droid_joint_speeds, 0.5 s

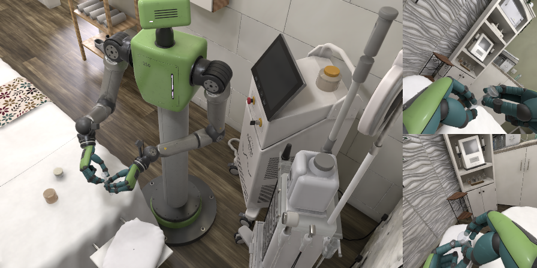R joints 6 16 -15 121 36 -64 48, 492 -54 954, 7 77 -64, 100 -9 1, 18, tips 15 30 124, 24 63 125, 6 63 125, -10 41 60, -22 41 54. L joints -8 3 -36 107 -62 -27 139, 493 -40 909, 65 -74 -18, -76 -64 -8, 5, tips 15 -36 124, 24 -56 126, 7 -57 126, -10 -41 57, -21 -41 51. Camera 1103 603 2124, -63 -26 -74, -41 91 4

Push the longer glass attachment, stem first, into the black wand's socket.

[-0.02, 0.07, 0.06, 0.01, 0.10, 0.01, -0.03, 0.81, 0.000, 0.000, 0.000, 0.000, 0.000, 0.000, 0.000, 0.000, 0.000, 0.000, -0.001, 0.008, 0.000, -0.001, 0.005, 0.00, 0.00, 0.00, 0.00, 0.00, 0.00, 0.00, 1.00, 0.000, 0.000, 0.000, 0.000, 0.000, 0.000, 0.000, 0.000, 0.000, 0.000, 0.000, 0.000, 0.000, 0.000, 0.000]
